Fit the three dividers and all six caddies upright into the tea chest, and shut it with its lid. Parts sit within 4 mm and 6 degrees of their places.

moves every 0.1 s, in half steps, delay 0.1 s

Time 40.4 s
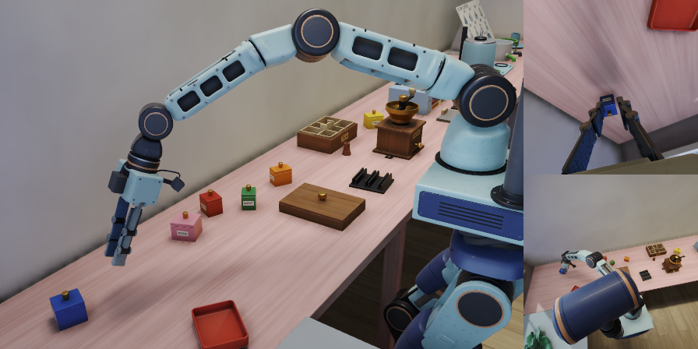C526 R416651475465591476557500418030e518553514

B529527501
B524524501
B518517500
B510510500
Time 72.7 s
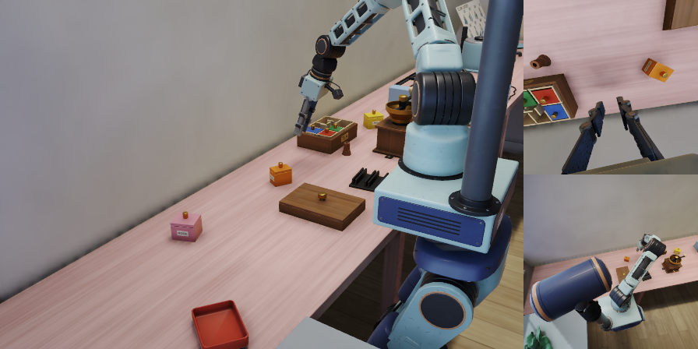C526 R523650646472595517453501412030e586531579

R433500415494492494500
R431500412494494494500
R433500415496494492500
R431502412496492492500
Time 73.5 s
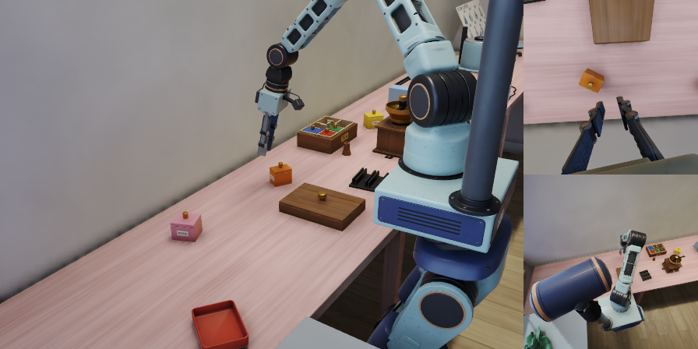C526 R493650608482598509462501408030e561522566

R431500412494494494500e450500474
R431498412496492494500e451504476
R434500415496492492500
R433500413496494492500
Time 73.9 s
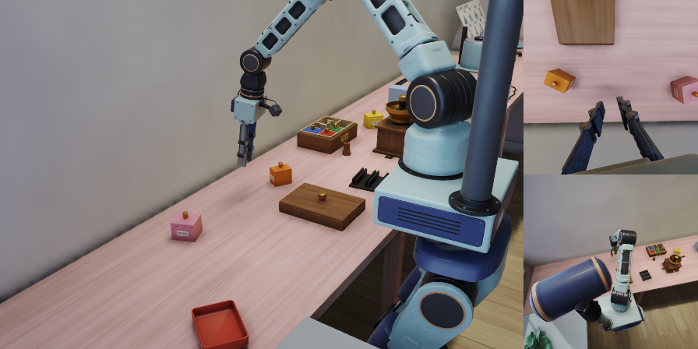C526 R479650588487599505467500406030e549523560

R433502415496494492500
R431502412498492493500
R431504412498492493500
R434504415498494493500
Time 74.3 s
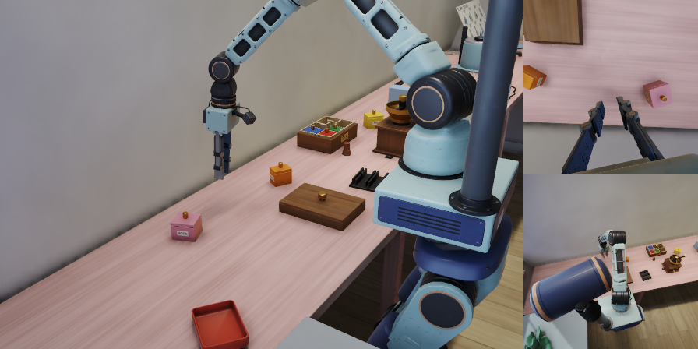C526 R464651569493600503472501404030e536526552

R434506415496494494500
R433510413496494494500
R438516419498494493500e446542472
R446520430498494495500
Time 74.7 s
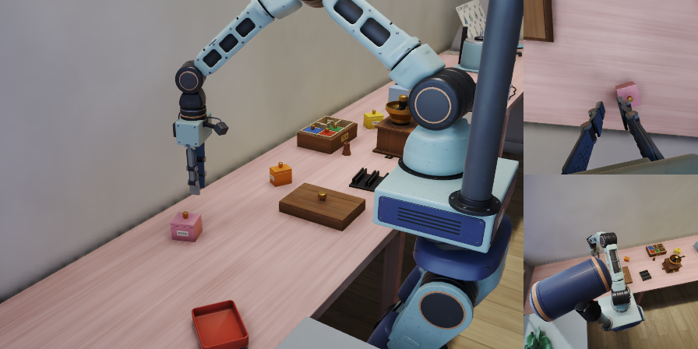C526 R450653551498600501476500403030e524533545

R465524456499496497500
R482524479
R496518494
R498510499
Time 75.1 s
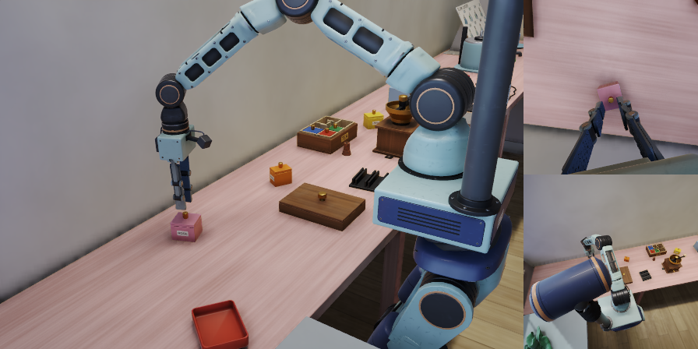C526 R445658544500600500478500403030e518539543

R500504500
hold
hold
hold
R500512500
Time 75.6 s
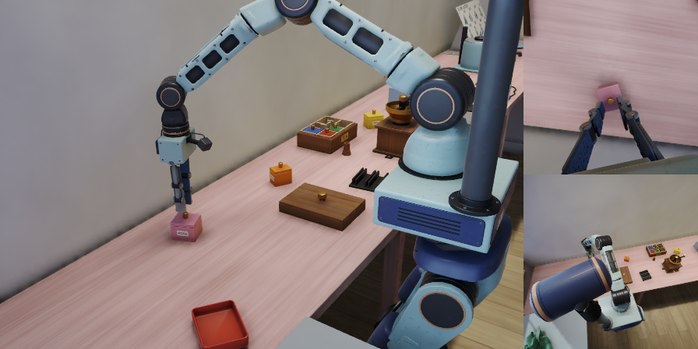C526 R445658544499600500478500403030e518539543

R502526501498500499500
R502532501
R500530500500500500470
R500520500
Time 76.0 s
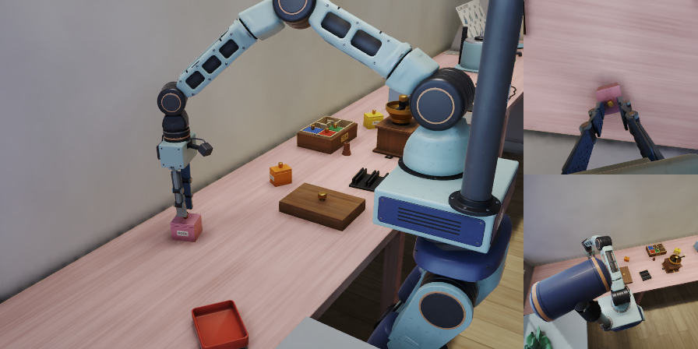C526 R445663544500600499478499403030e517542543

R500510500
R500504500
hold
hold
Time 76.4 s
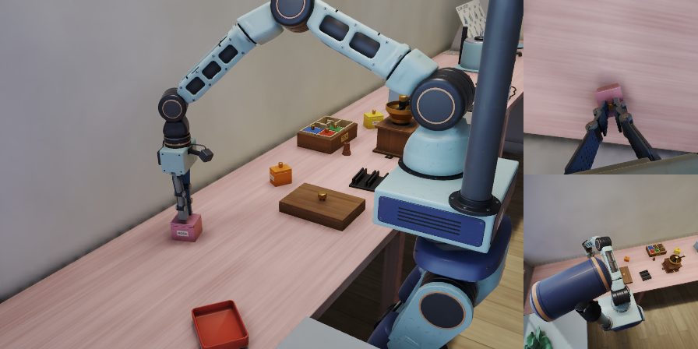C526 R445665544500600499478499403013e516543543

hold
hold
R499488502
R502474507500496500500
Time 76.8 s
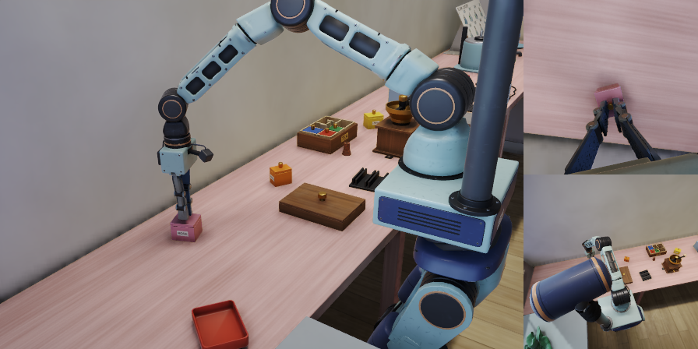C526 R445665544500600499478499403012e516543543

R508454524500490500500
R516442546500482500500
R522444565498474499500
R523454578500470500500
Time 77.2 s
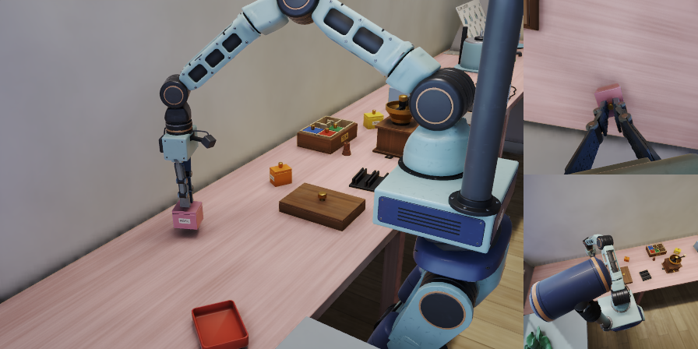C526 R447655551499600500488499401012e523537548

R526464583500468500500
R526468581501468498500
R524474581501468498500
R523480574500472500500
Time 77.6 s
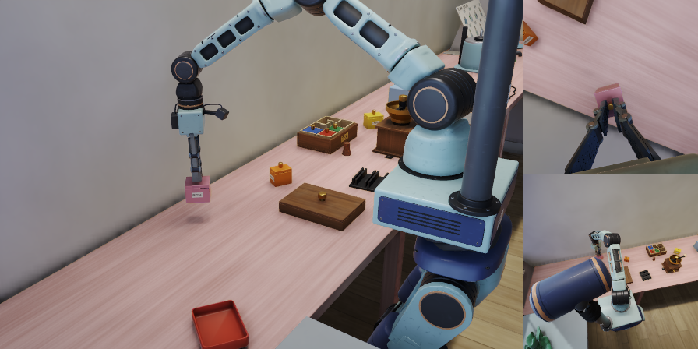C526 R453647569500600499512499401012e530536556

R519484555500478500500
R513488534502486501500e516504521
R505496515e507504511
R501500504500498500500e501502503
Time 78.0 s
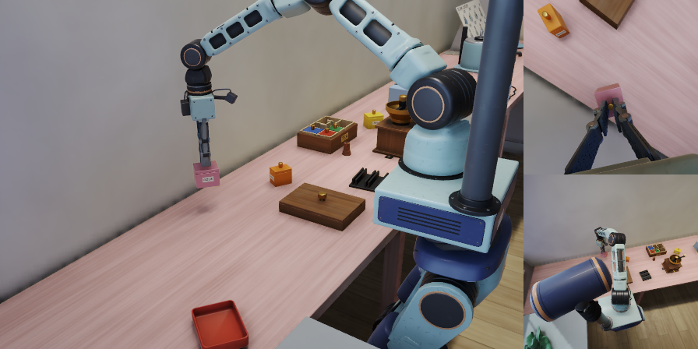C526 R456644580500600500526500403012e534536560

hold
hold
hold
B498497500
B494493500
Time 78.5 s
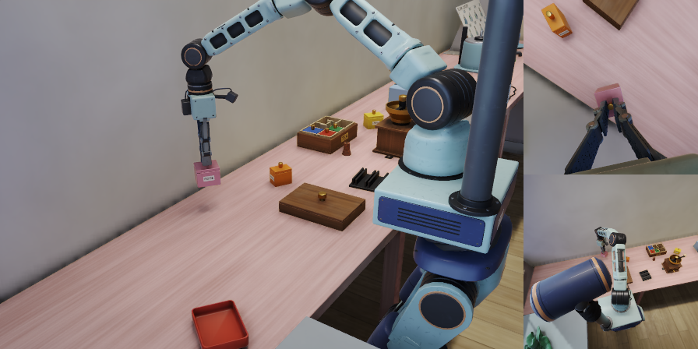C526 R456644580500600500527500404012e534536561

B490488501
B486483501
B483479501
B479475501
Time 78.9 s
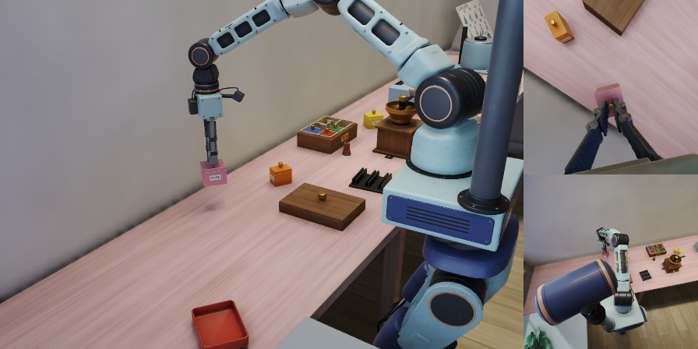C526 R463644582500600500527500404012e542536563

B476471501
B475469501
B473466502
B471465502
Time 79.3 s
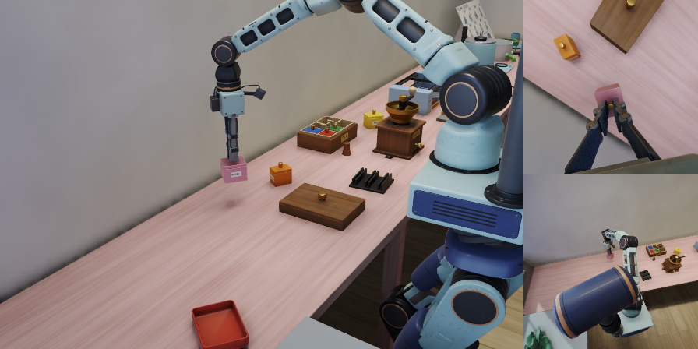C526 R479644587500600500527500404012e558536569

B469463502
B469463502
B469463502
B470464502
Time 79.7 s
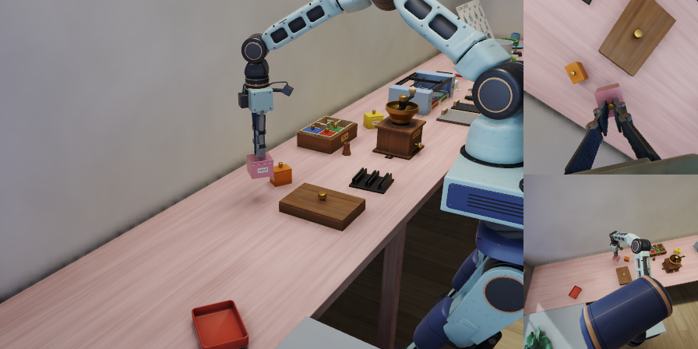C526 R498644593500600500528500404012e578536575

B472465501
B474467501
B476470502
B478474502
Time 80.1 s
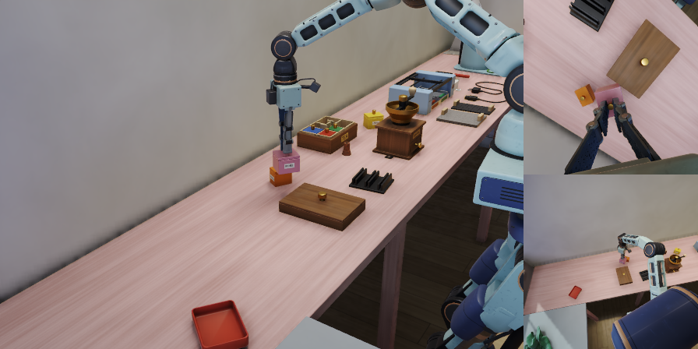C526 R516644599500600500528500404012e595536581

B482479501
B485482500
B489487500
B493491501
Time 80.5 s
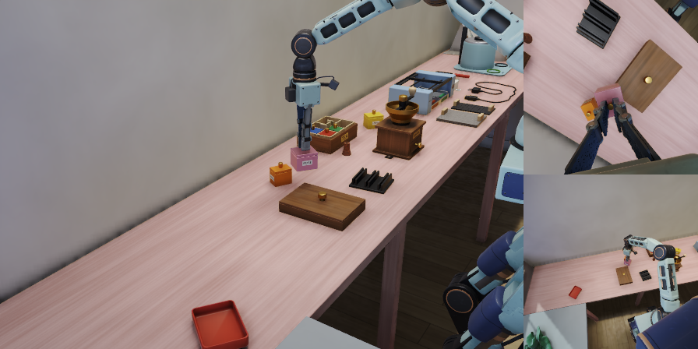C526 R527644602500600500528500404012e605536584

hold
B500497500
B503494500
B505489500
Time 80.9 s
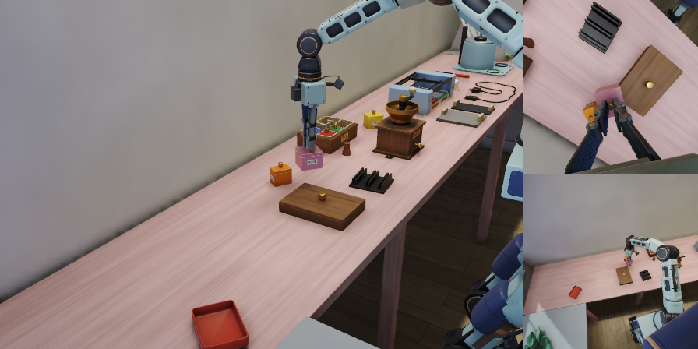C526 R528644603500600500528500404012e606536586

B508483500
B510478500
B512474500
B514471500
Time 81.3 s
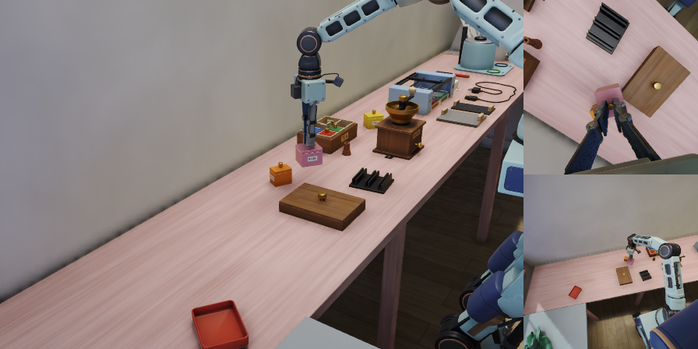C526 R529644612500600500528500404012e607536595

B515469500
B516466500
B517464501
B518463501
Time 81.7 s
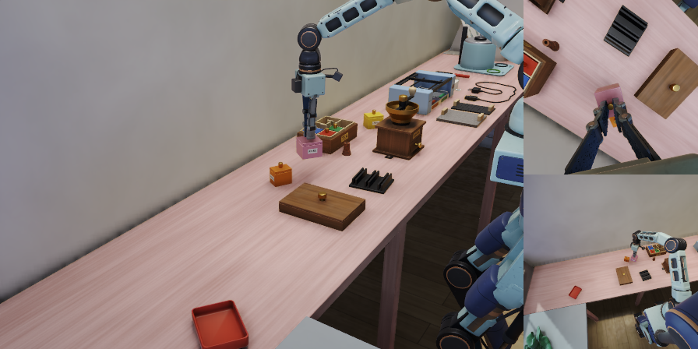C526 R531644627500600500528500404012e609536611

B517463500
B517464500
B516466500
B515468500
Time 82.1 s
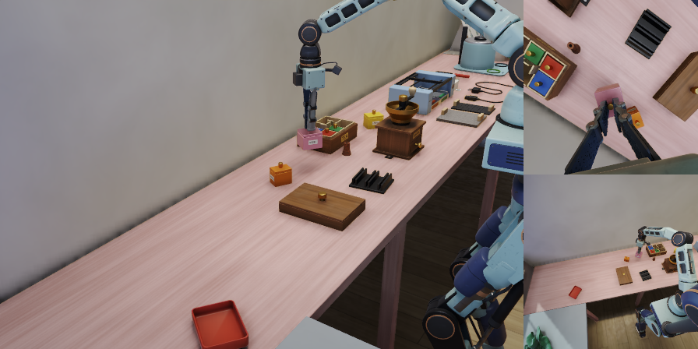C526 R532644645500600499529500404012e610536629

B514470500
B513474500
B511478500
B508482500
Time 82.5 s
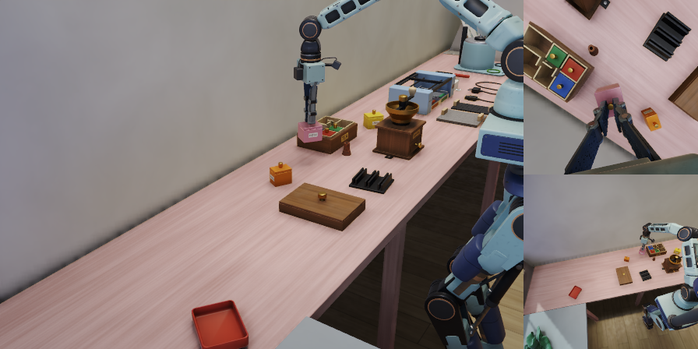C526 R533644659500600499529500404012e611536642

B506487500
B504492500
hold
hold
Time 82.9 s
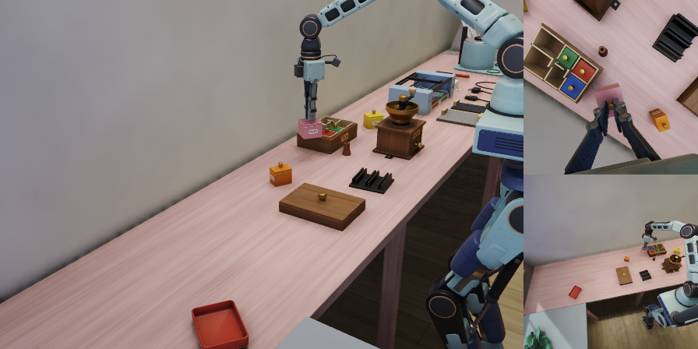C526 R534644664500600499529500404012e612536646

R502498501
R504498512500494500500
R511494529500488500500
R521490554500480500500
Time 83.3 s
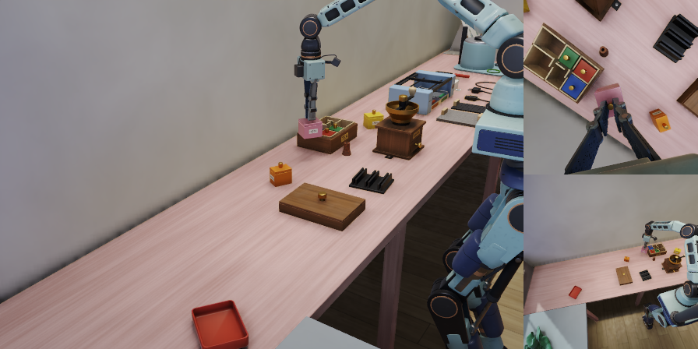C526 R535644665500600500532500405012e613537647

R533486573500472500500
R540484584500468500500
R539484588500466500500
R538486590500466500500
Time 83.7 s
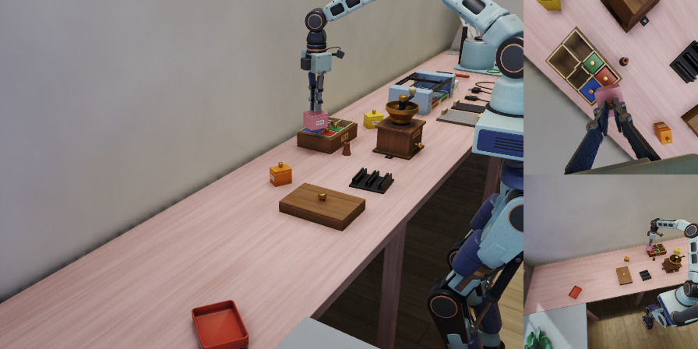C526 R542641682500600500551500414012e620538654

R539486592500466500500
R539490594500466500500
R539496594502466501500
R535508587503470499500
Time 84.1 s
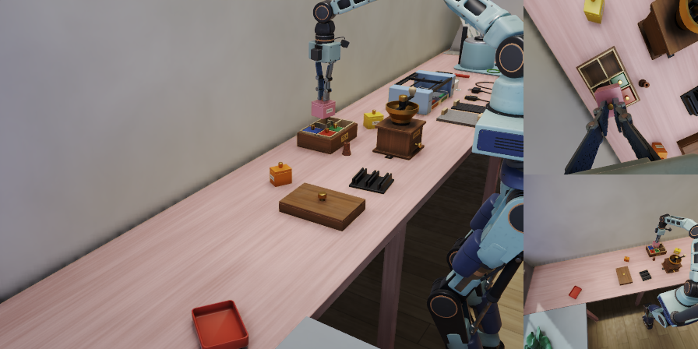C526 R550638702499600499571500430012e625545662

R528518571503474499500
R516526544502484501500
R506526513e507520515
R500516500e504508506
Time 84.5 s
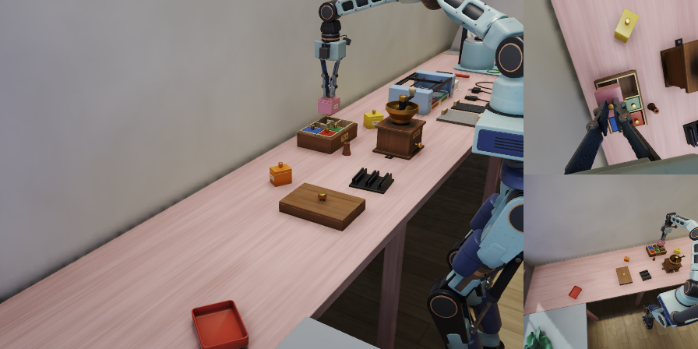C526 R555642715499600500581500441012e626552666

R500508500
hold
hold
hold
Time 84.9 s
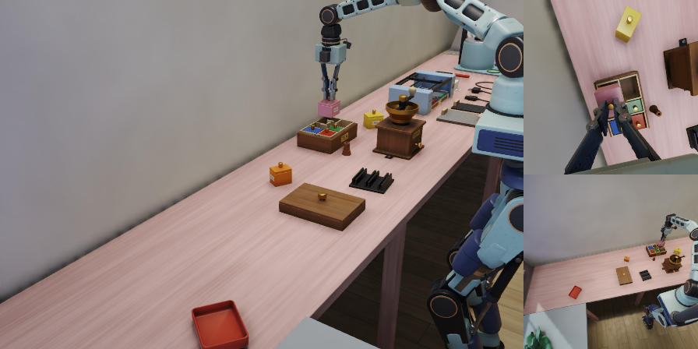C526 R555644715499600500581501441012e626552666

R499508502498498499500
R499518502496496499500
R499526502
R499528502
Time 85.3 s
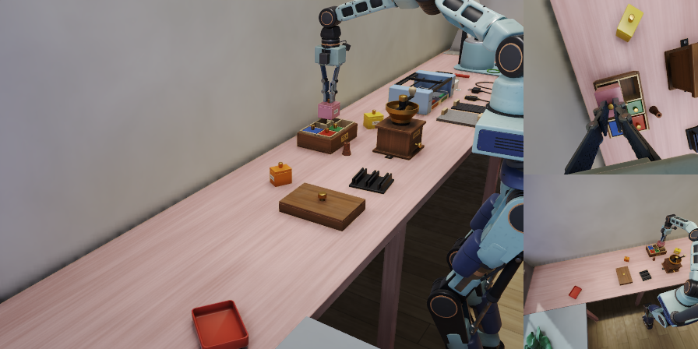C526 R555647715500600498582499443012e625555666

R500530500
R500532500
R500536500
R500538500
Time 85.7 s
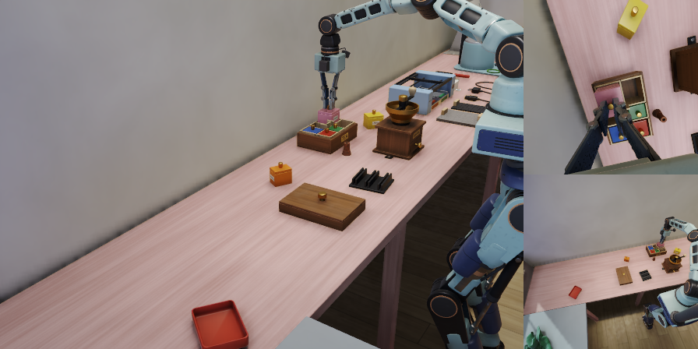C526 R555655715500600499582499443012e624559667

R500538500
R500538500
R500528500
R500518500
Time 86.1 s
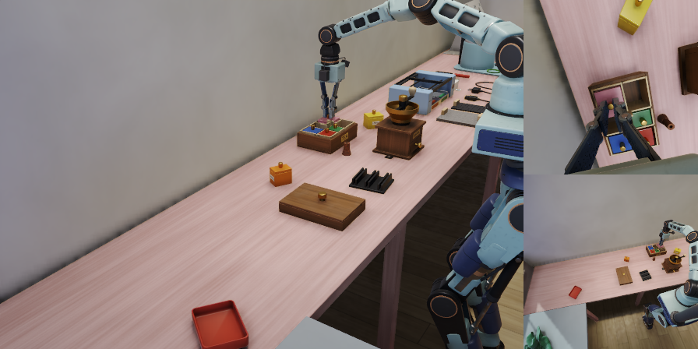C526 R555662715500600498582499443012e623563668

R500508500
R500504500
hold
hold
R500500500500500500500
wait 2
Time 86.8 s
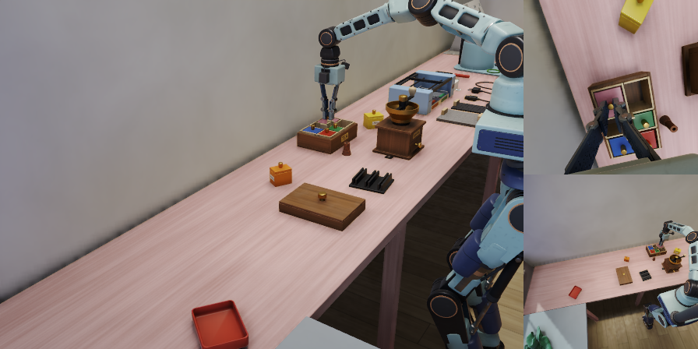C526 R555663715499600499582500443012e623563668

hold
R500500500500500500510
hold
hold
hold
